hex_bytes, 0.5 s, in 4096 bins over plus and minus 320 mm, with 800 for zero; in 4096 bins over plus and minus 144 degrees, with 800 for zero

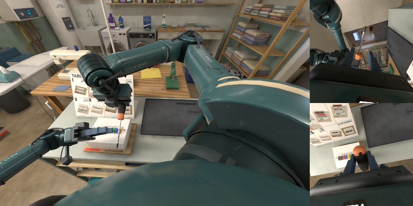R -134 315 322, 2 91 42, 100 0 -5, 33. L -186 371 229, 99 -10 13, 2 88 48, 40. Base. Head -45 44. Camera 625, 0 70 72, 100 0 0

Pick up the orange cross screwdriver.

800800800800800800FF27F47F08E5800800800C3A800800800800800
